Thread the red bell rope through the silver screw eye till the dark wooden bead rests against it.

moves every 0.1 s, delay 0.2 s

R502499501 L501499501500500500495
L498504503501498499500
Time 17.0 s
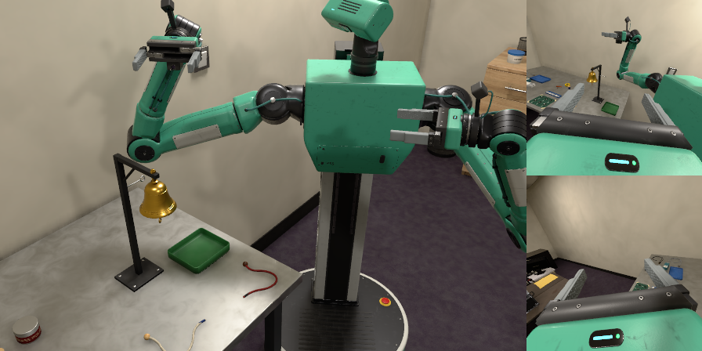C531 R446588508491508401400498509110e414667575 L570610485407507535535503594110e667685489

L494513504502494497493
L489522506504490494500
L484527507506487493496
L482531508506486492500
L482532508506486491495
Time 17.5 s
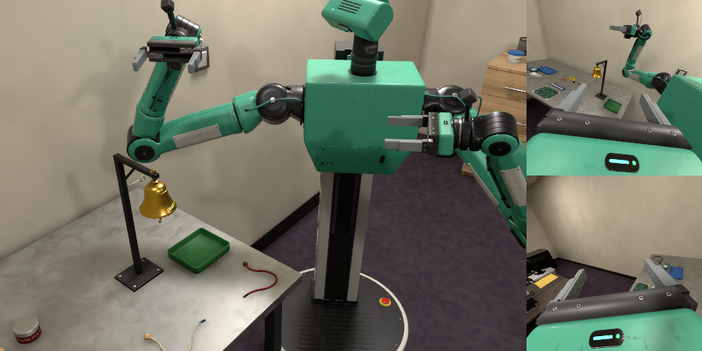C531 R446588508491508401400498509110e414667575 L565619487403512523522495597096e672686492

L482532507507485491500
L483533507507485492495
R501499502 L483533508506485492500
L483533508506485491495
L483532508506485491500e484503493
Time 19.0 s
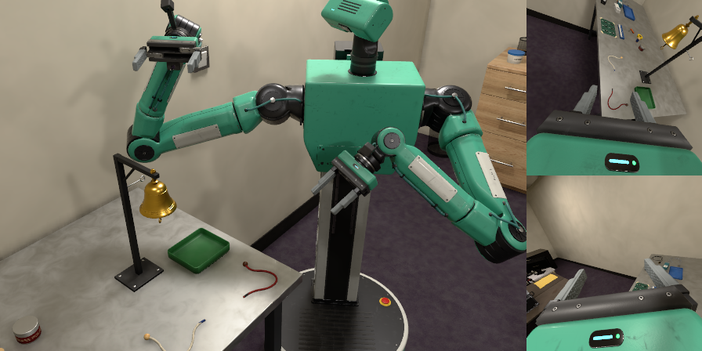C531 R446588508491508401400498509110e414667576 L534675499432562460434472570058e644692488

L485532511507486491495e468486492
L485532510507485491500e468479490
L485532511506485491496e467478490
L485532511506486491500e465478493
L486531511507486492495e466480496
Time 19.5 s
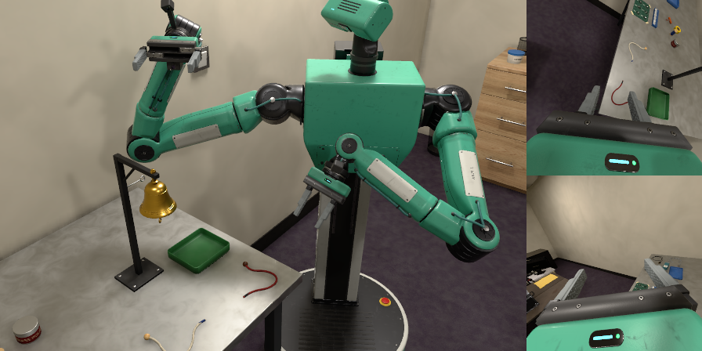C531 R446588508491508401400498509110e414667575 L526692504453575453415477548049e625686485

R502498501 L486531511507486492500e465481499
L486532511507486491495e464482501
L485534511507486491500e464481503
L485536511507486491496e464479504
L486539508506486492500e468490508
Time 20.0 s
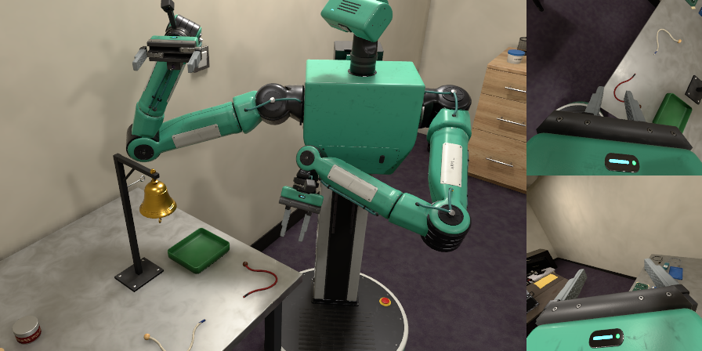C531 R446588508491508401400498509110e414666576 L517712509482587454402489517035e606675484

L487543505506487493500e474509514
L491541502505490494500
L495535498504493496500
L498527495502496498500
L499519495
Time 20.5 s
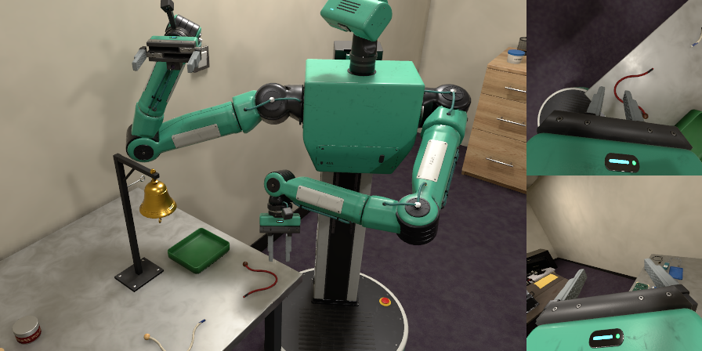C531 R446588508491508401400498509110e414666576 L511734510501592461400500497035e594678490

L500510497
hold
hold
hold
L501499501
hold
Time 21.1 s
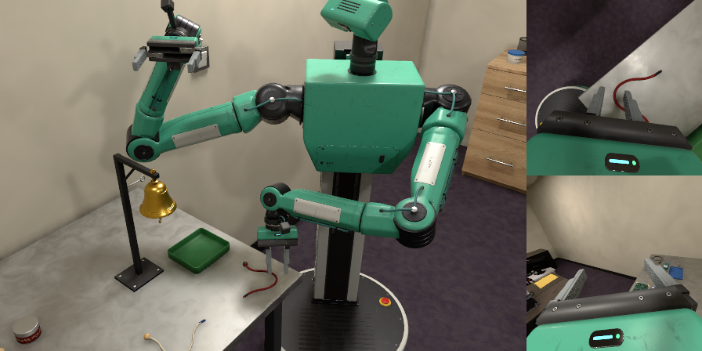C531 R446588508491508401400498509110e414666576 L511738508501592461400500497035e594680491

L502498502
hold
hold
L501499500500500500497
L501501500
L500503501500499500497
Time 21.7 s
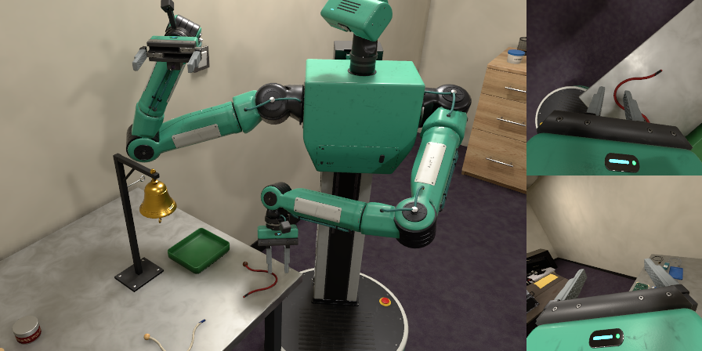C531 R446588508491508401400498509110e414666576 L511738509501592461400500497032e594680491

L500504501
L499504501
L500504501500499501500
L500504501
L500504500
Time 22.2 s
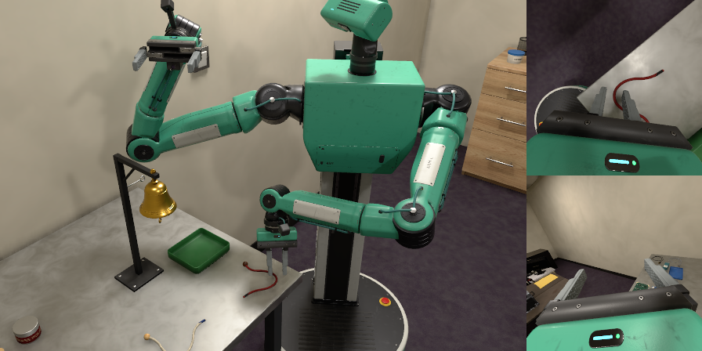C531 R446588508491508401400498509110e414666576 L511740509502592461400500495029e594682492

L500503501500500500497
L501503501
L501503501
L501503501
L501503501
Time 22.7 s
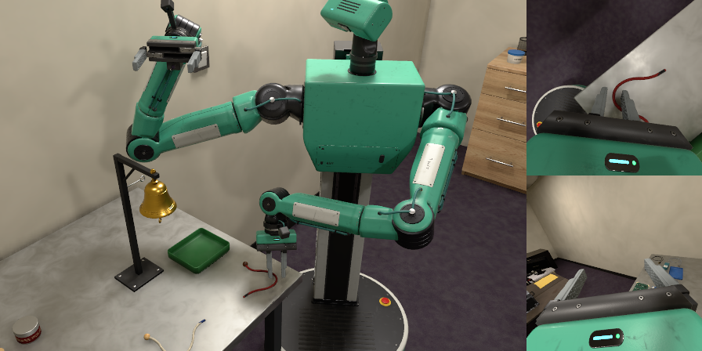C531 R446588508491508401400498509110e414666576 L511743508502592461400500495026e594683492

L501503501
L501503501
L501503501
L501503500
L501503500
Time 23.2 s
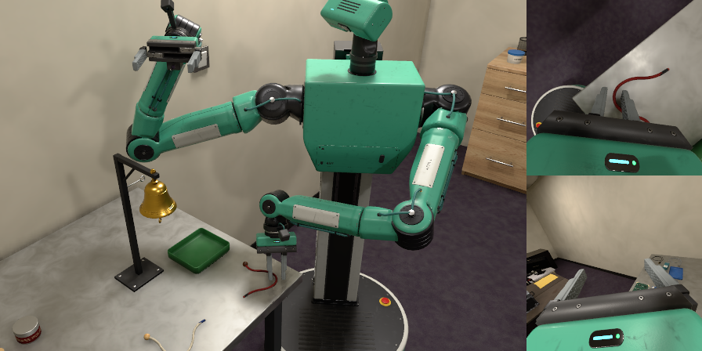C531 R446588508491508401400498509110e414666576 L511745509502592461400500495026e594684493

L501499501
hold
hold
hold
hold
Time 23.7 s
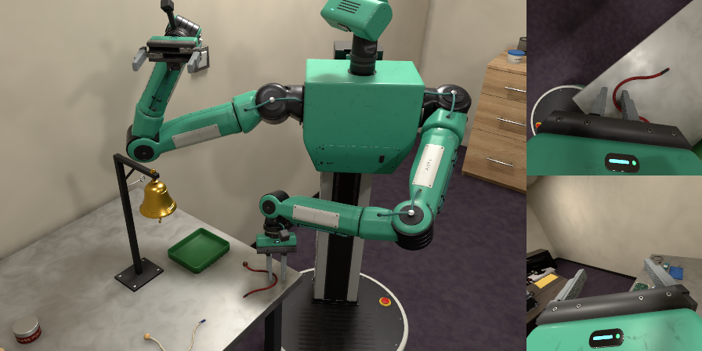C531 R446588508491508401400498509110e414666576 L511745509502592461400500495026e594684493

L501499500
L501499500500500500474
hold
hold
hold
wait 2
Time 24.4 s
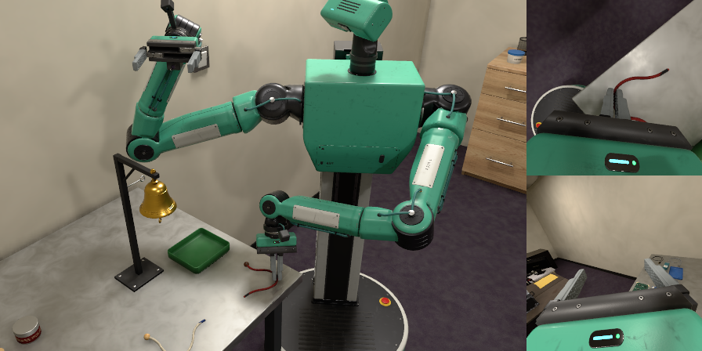C531 R446588508491508401400498509110e414666576 L511745508502592461400500495005e594684493

L499490501499503500500
L497479500498507500500
L494468500496512501500
L491461500495515502500
L490460501495516502500
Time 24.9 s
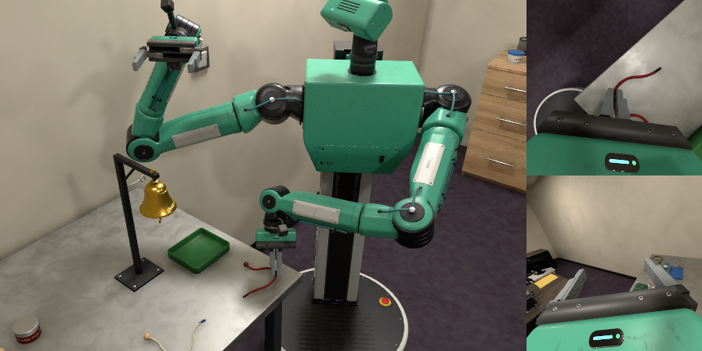C531 R446588508491508401400498509110e414666576 L508735508495590457400499508005e593678491

L489463501494516502500
L488466501494516503500
L488468501494516504500
L488470501494516504500
L487472501494516504500
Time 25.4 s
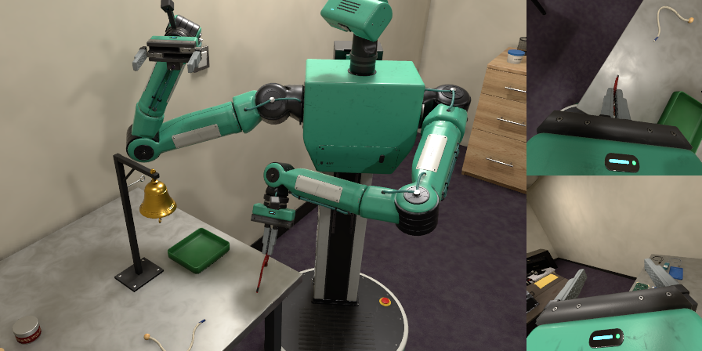C531 R446588508491508401400498509110e414666576 L501716509477585452408497538005e593665487

L487474501493516505500
R501500502500500500492 L486474502493516505500
R498506505501498502500 L486476503494516505500
R495514508503496505492 L486477503494516506500
R490524512505493508500 L486478502494516507500
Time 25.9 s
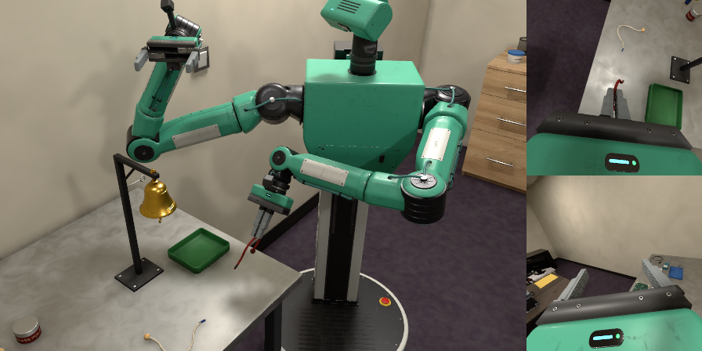C531 R445590509493509401400496507094e415668574 L493702510456576452424496564005e594655484

R487532516506491510492 L486479503494516507500
R485536517507490511500 L486479503494515507500
R485536518507490512491e514533509 L486479504495515507500
R485536519507490512500e510529530 L486481504495516508500
R485537520508490512492e508525540 L486481504495516509500
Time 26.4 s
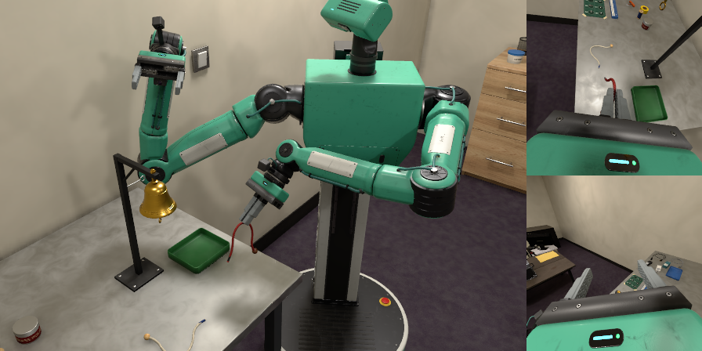C531 R437608518507520402403477488077e423687571 L485691511434564461446495584005e598650482

R484536519508490512500e509521542 L486482505496515509500e510496496
R484537518508489511491e510518544 L486482504497515509500
R484537518507489511500e511515547 L486483504497515510500
R484537519507490512492e511511548 L487484505497514510500
R484536519507490512500e511505549 L487485505498514511500
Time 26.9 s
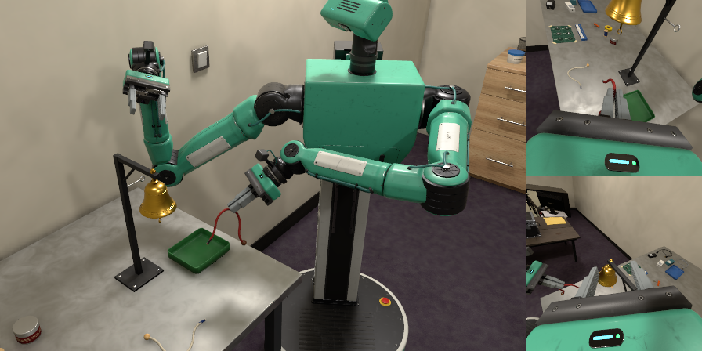C531 R429627527519534408413462467060e428698594 L478683513417551477471495595004e604648479

R484536519508490512492e511500550 L486486505498514511500
R484537519508490512500e512496550 L486486505499514511500
R484537519507490511491e512491549 L486487505499514512500e503517501
R484537517507489511500e511489545 L486487505499514512500e501523502
R484536514507489512492e508489533 L485487505499514512500e498520503
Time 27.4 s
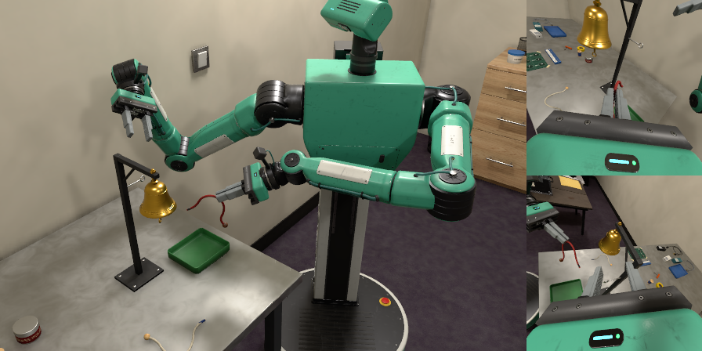C531 R419648537527551418431451447035e435698620 L469676515406533499498495600004e607653479

R487535506507490512500e505487525 L483487504499514512500e493511504
R490533497507491511500e501487518 L482488504500513512500e488504504
R495526487505493508500e496489506 L480488503500512511500e482495505
R499518482503495506500 L479489502500511510500
R502510483502497504500 L481491501501508508500
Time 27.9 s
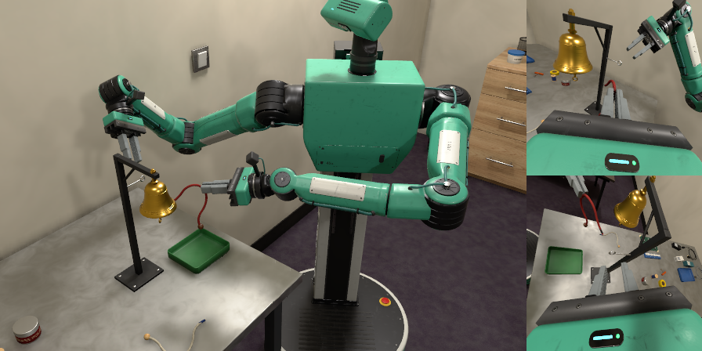C531 R413667537529566431454447429027e437692632 L458669517404510525525499597004e602658481

R503504487501499502500 L486495501501505505500
R503500493 L494496501e490494503
R503499499500500501500 L500498501500500501500e496495501
Le497499501
hold
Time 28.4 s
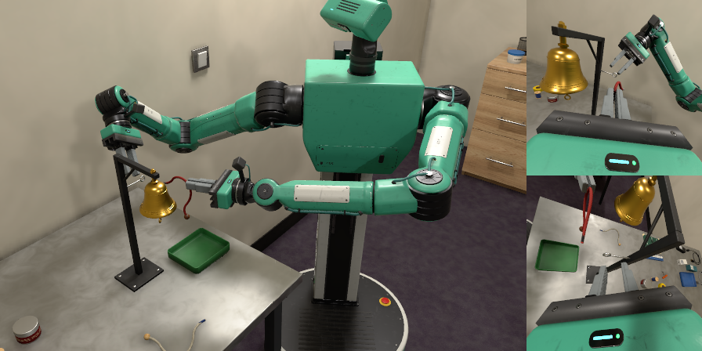C531 R413670532529569433457447427027e434691630 L453667517405504532532500595004e596653483

hold
hold
L501499501
R502497502
hold
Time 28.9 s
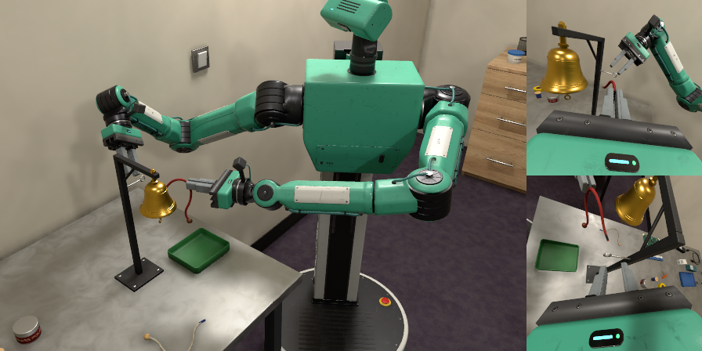C531 R413670532528569433457447427027e435690630 L453667517405504531531500595004e596654483

hold
hold
hold
hold
hold
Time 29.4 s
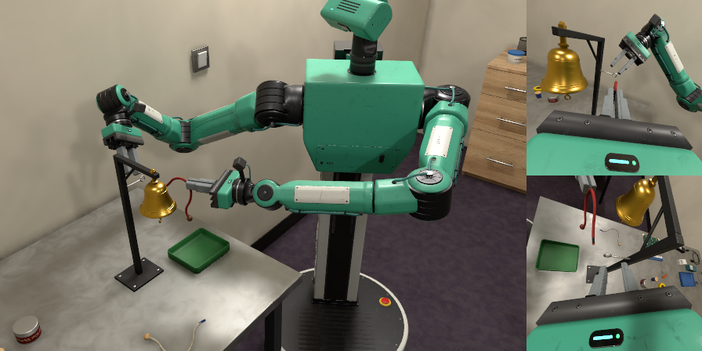C531 R413669532528569433457447427027e435690630 L453667517405504531531500595004e596654483

hold
hold
hold
hold
hold
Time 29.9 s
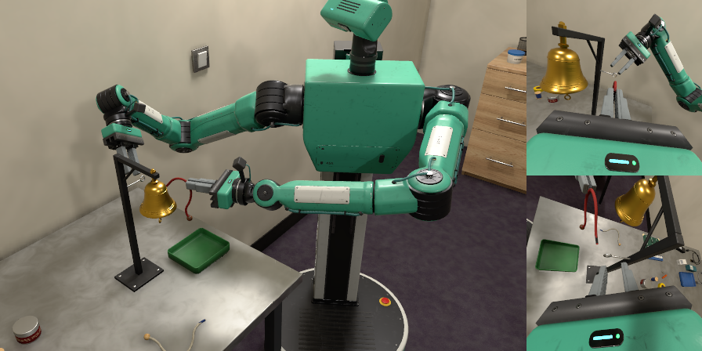C531 R413669532528569433457447427027e435690630 L453667517405504531531500595004e596654483

L498497502501500504500
L495495503503499509500
L493495504504499512500
L493495504504499513500
L494495504503499511500
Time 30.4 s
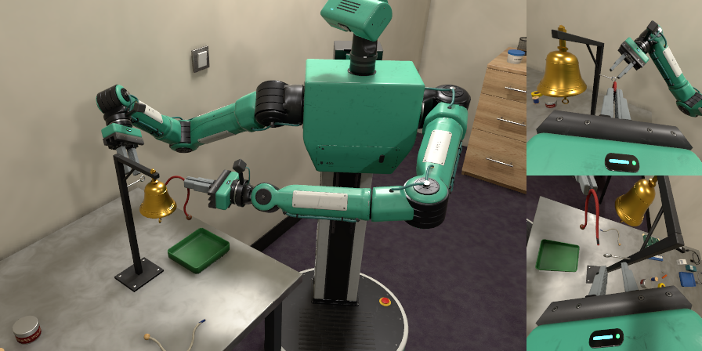C531 R413669532528569433457447427027e435690630 L450666518405490531531500595004e594665486

L496496503502498508500
L499497502501499504500e495507505
hold
hold
hold
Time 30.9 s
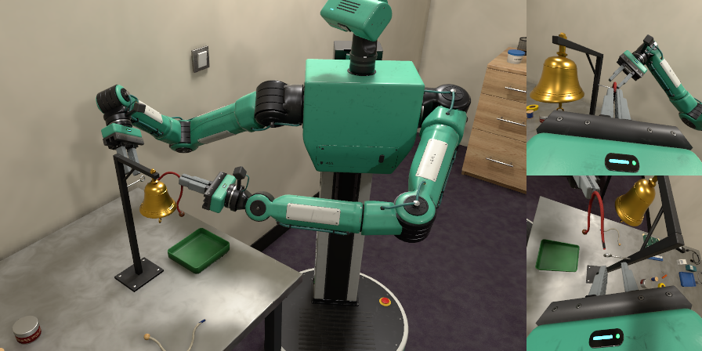C531 R413669532528569433457447427027e435690630 L448665519406480529530500595004e592675490

hold
hold
hold
hold
hold
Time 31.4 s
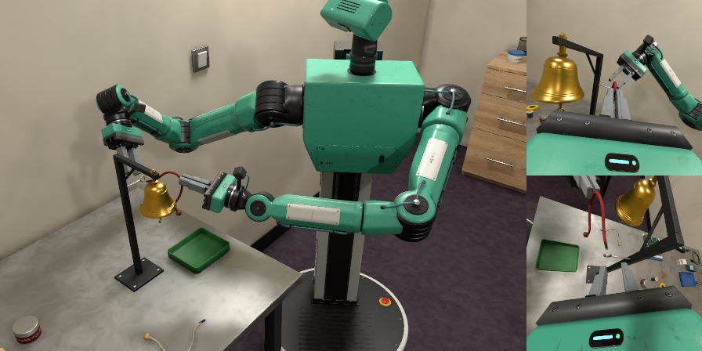C531 R413669532528569433457447427027e435690630 L448665519406480529530500595004e592675490

L499496504
L497494506
L496496507
L495499505
L494501503
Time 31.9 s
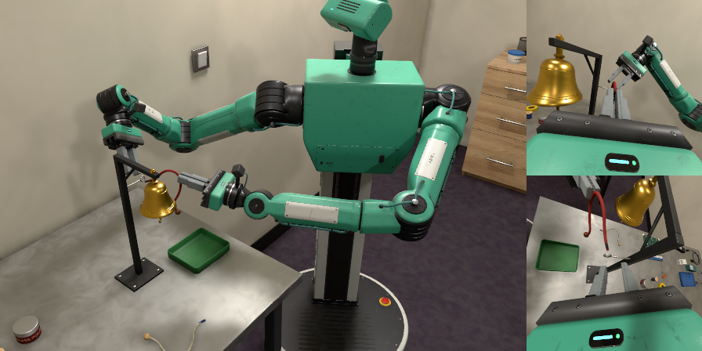C531 R413669532528569433457447427027e435690630 L447664520406480529530500595004e590675491

L494501503
L494501503
L494501504
L493502504
L493502503
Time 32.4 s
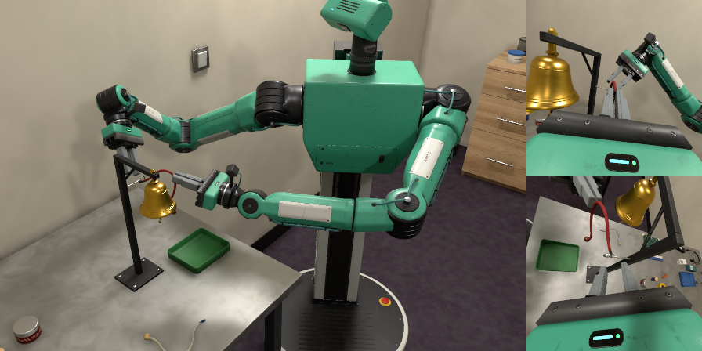C531 R413669532528569433457447427027e435690630 L442665522406480529530500595004e587674493

L496501503
hold
hold
hold
hold
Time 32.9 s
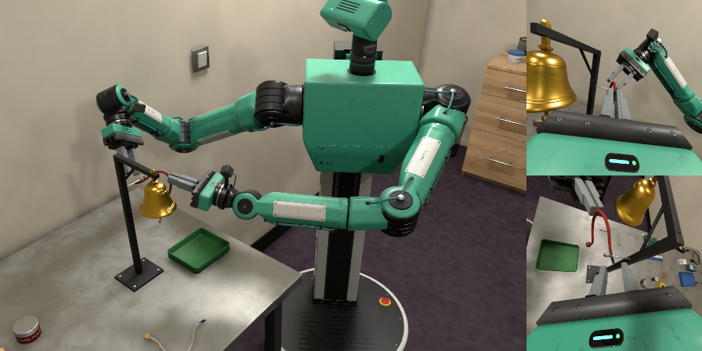C531 R413669532528569433457447427027e435690630 L440666522406480529530500595004e584674494

hold
hold
hold
L506497499
L511495498
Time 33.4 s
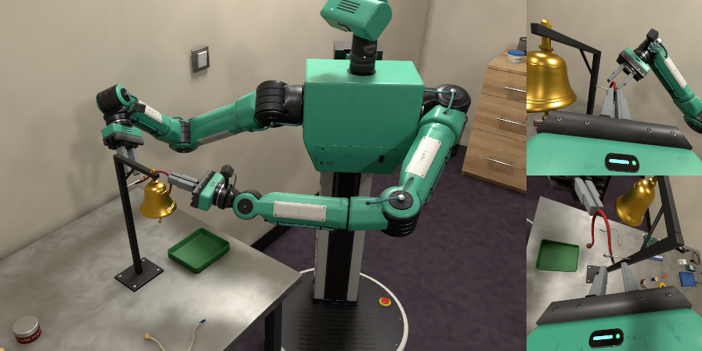C531 R413669532528569433457447427027e435690630 L440666522406480529530500595004e584674494

L514495497
L514495498500500501500
L513495497
L511495498
L507497499
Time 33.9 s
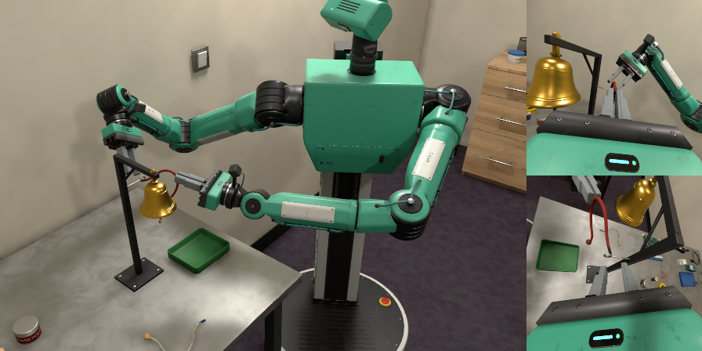C531 R413669532528569433457447427027e435690630 L446664520406480529529500596004e590675491

hold
hold
hold
hold
hold
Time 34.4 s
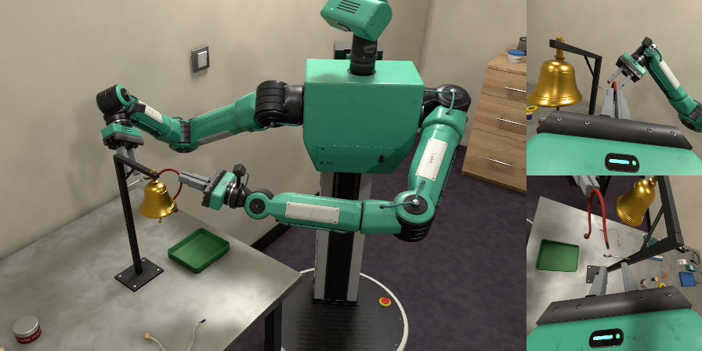C531 R413669532528569433457447427027e435690630 L448663520406480529530500596004e592675490

hold
hold
L501499503
L501500505
L500500505
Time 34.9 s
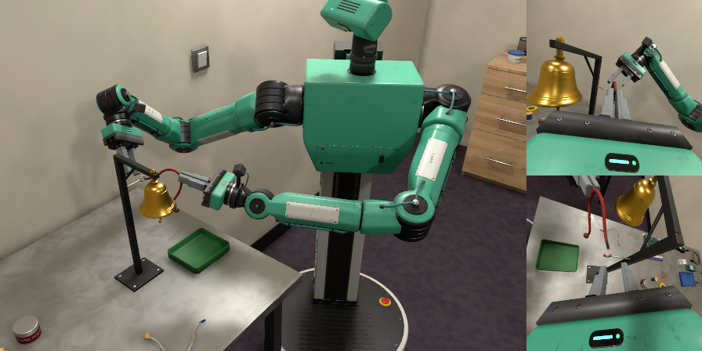C531 R413669532528569433457447427027e435690630 L448663520406480529530500596004e591675490

L498500504
L497500503
L498500503
L498500503
L498500503
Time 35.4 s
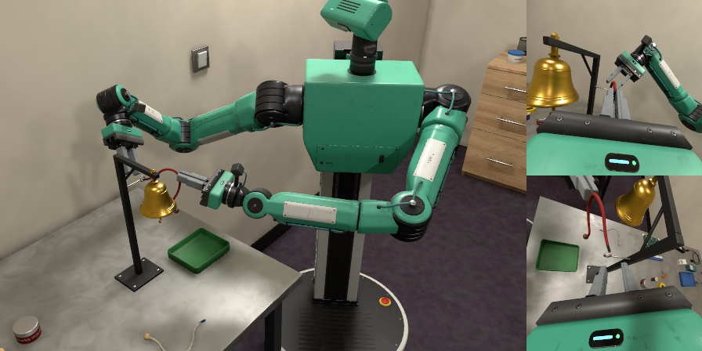C531 R413669532528569433457447427027e435690630 L446664521406480529530500596004e590676491

L497500503
L496501503
L495501503
L494502503
L493502504
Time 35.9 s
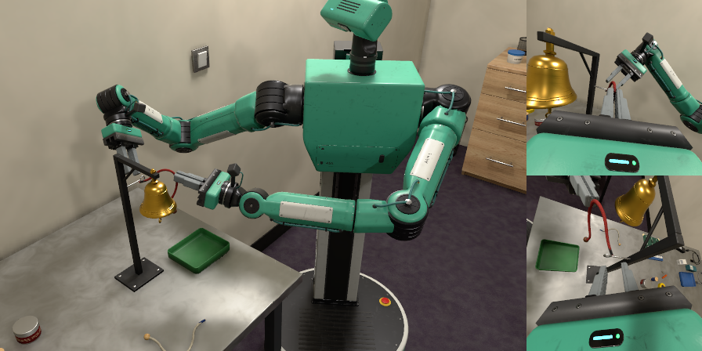C531 R413669532528569433457447427027e435690630 L443665522407479529530500596004e587676493

L494502503
L497501502
hold
hold
hold
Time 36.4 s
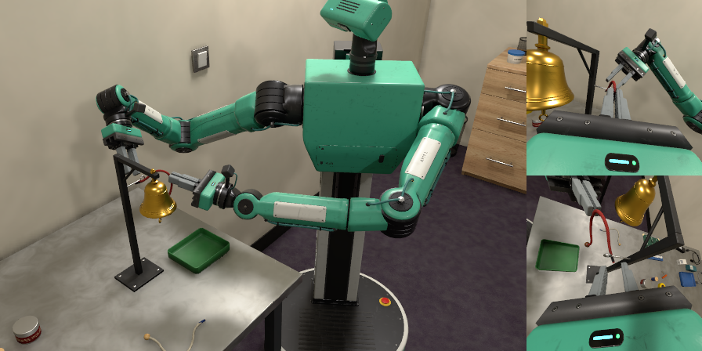C531 R413669532528569433457447427027e435690630 L441666523406480529530500596004e585675494

hold
hold
hold
hold
hold
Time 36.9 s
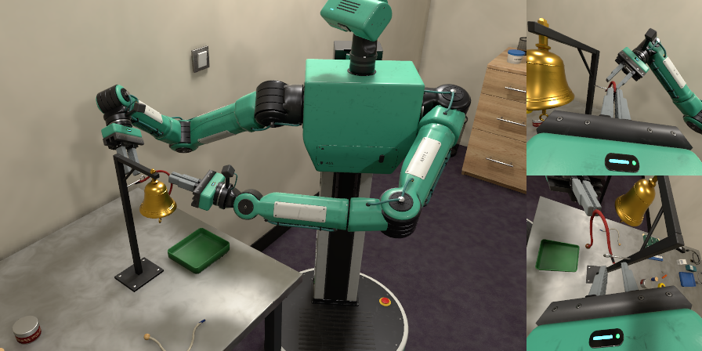C531 R413669532528569433457447427027e435690630 L441666523406480529530500596004e585675494

hold
hold
hold
hold
hold
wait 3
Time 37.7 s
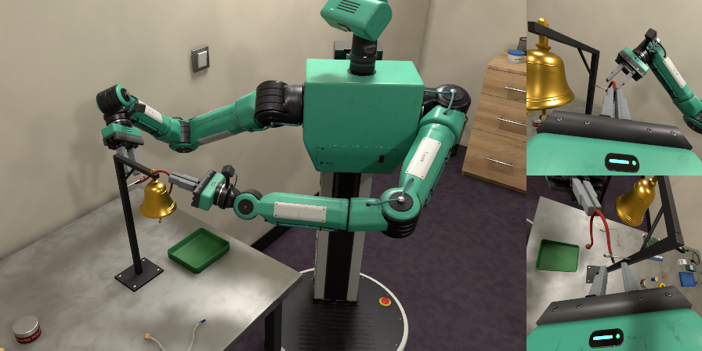C531 R413669532528569433457447427027e435690630 L441666523406480529530500596004e585675494

hold
L505497499500501500500
L510496496500503500500e505487492
L512496494500504500500e507483490
L512495494500504500500e505483491
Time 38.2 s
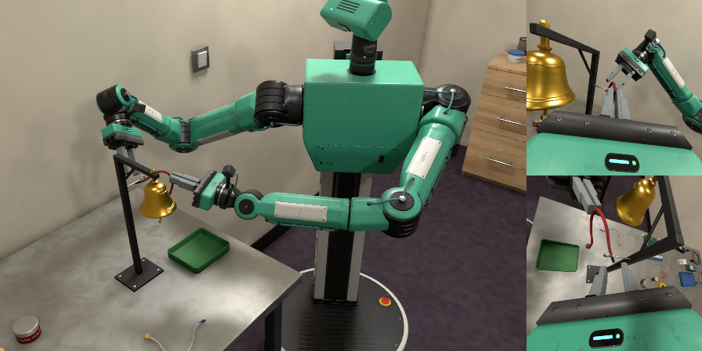C531 R413669532528569433457447427027e435690630 L442665522407480531531500595004e586673493

L511496495500504500500
L510496496500503500500
L506497498
hold
hold
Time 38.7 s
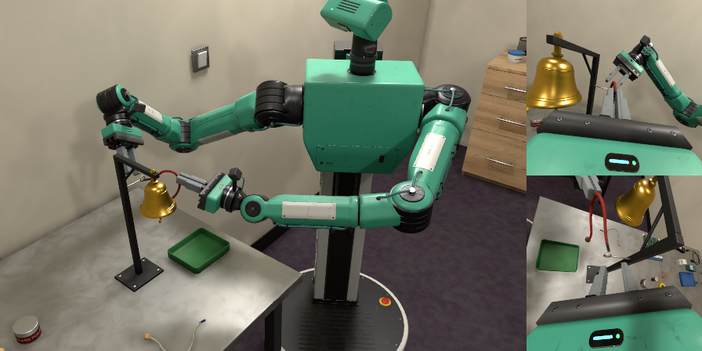C531 R413669532528569433457447427027e435690630 L447664519409480536537499593004e589666489

hold
hold
hold
hold
L502498503
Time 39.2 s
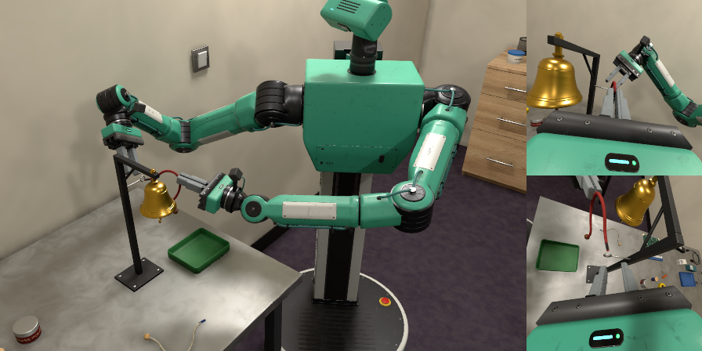C531 R413669532528569433457447427027e435690630 L447664519409480536536500593004e589666489

L502498504
L501499504
L499499503
L498499503
L499499503
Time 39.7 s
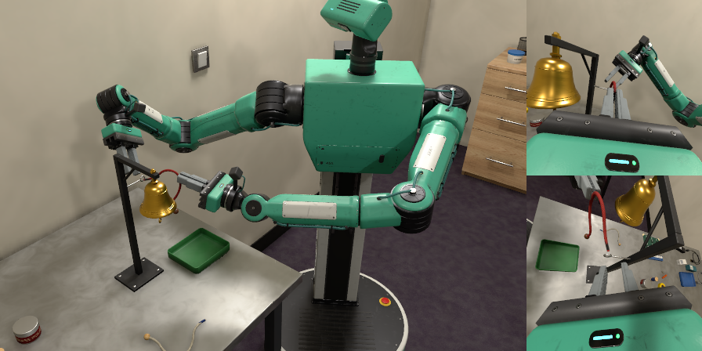C531 R413669532528569433457447427027e435690630 L446664520409480536536500593004e589667489

L500499502
hold
hold
hold
hold
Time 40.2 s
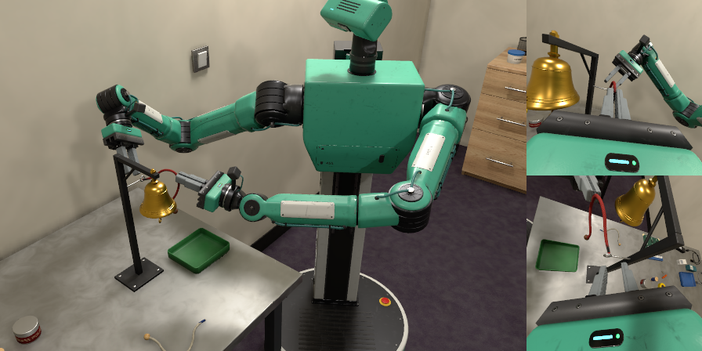C531 R413669532528569433457447427027e435690630 L446664520409480536536500593004e588667489

hold
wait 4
L502499503
L503499504
L503499503
L502499503
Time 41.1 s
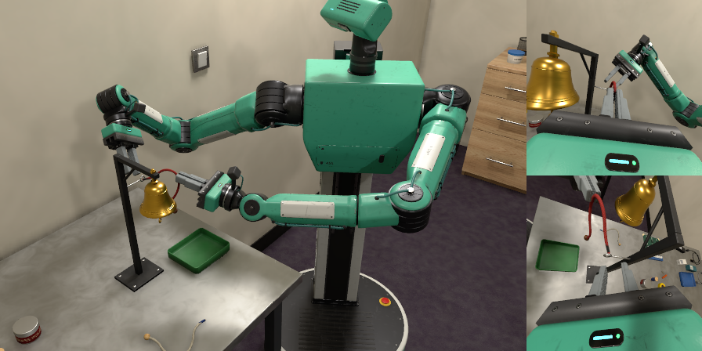C531 R413669532528569433457447427027e435690630 L446664521409480536536500593004e589667489

hold
L500499503
L499499503
L499499502
L499499502
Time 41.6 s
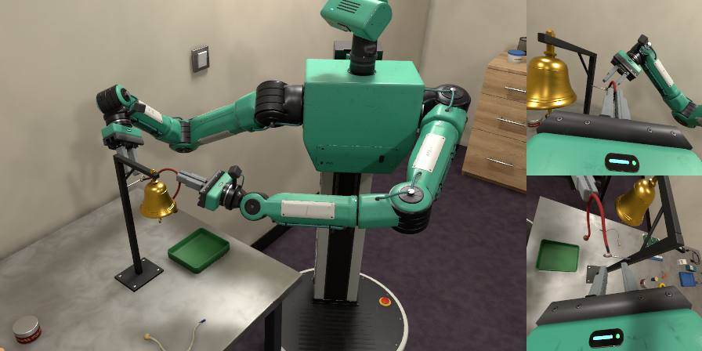C531 R413669532528569433457447427027e435690630 L446664522409480536537500593004e588668490

L498499502
hold
hold
hold
L502499501
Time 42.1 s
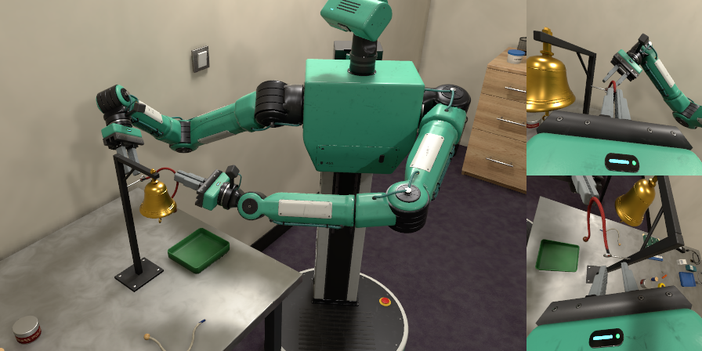C531 R413669532528569433457447427027e435690630 L445664522409480536536500593004e587668490

hold
hold
hold
L500500502498501501500
L498501502497501501500
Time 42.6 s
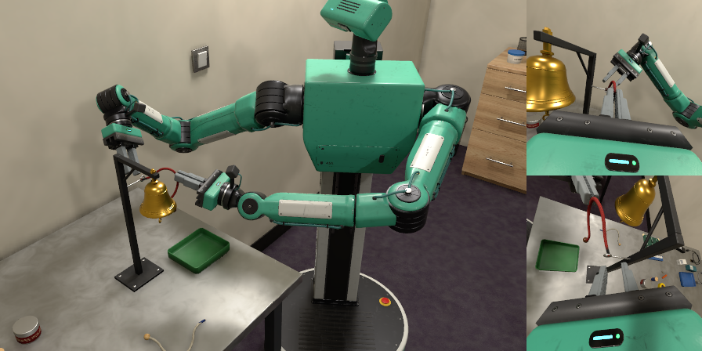C531 R413669532528569433457447427027e435690630 L445664522409480536536500593004e587668490

L497501501497500501500
L497501501497499501500
L496501502498498500500
L495501502498497500500
L494501503498497501500
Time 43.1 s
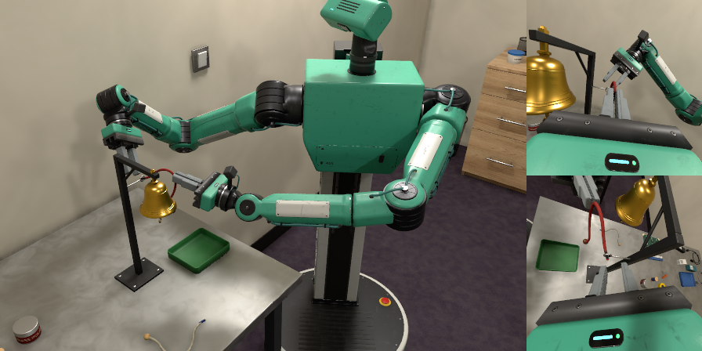C531 R413669532528569433457447427027e435690630 L443665522409480537536505593004e585667491

L495502502499497501500
L497501501499497500500
hold
L502498501500500500500
hold
